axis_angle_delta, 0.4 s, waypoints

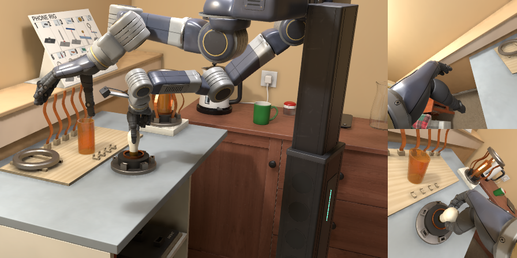R 450 128 106, 2 1 -100, 63 -78 1, 33, tips 13 20 124, 24 68 125, 6 68 125, -10 42 56, -22 42 51. L 311 518 321, 18 10 -98, -86 -47 -20, 96, tips 15 12 123, 21 -106 124, 4 -106 125, -13 -107 122, -28 -104 102. Base. Camera -532 1236 637, 53 -79 -32, -82 -57 4

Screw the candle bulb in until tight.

right position: -0.1 0.0 -0.1; rotation: -0.02 0.03 -1.00 28.3; gripper: 1.8; thumb: 0.3 1.8 -0.4; index: -0.1 -0.4 -0.1; middle: 0.0 -0.7 -0.2; ring: 0.0 0.0 0.0; little: 0.0 0.0 0.0
left position: 0.1 0.0 0.0
base: 0.0 0.0 0.0
